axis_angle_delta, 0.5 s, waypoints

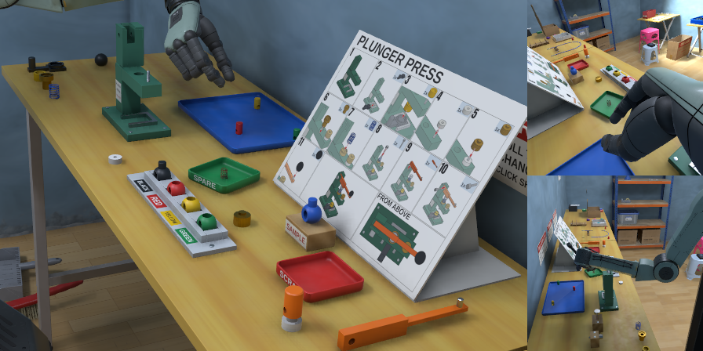R 406 -505 134, 20 -65 -73, -95 -30 1, 10, tips 19 36 149, 21 77 150, 8 52 90, -13 48 79. Camera -740 -1565 623, 71 58 -40, 65 -75 6

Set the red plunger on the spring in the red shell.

position: 4.4 3.9 -6.1; rotation: 0.62 0.13 -0.77 10.8; gripper: 1.0; thumb: 0.0 0.0 0.0; index: 0.0 0.0 0.0; middle: 0.0 0.0 0.0; ring: 0.0 0.0 -0.1
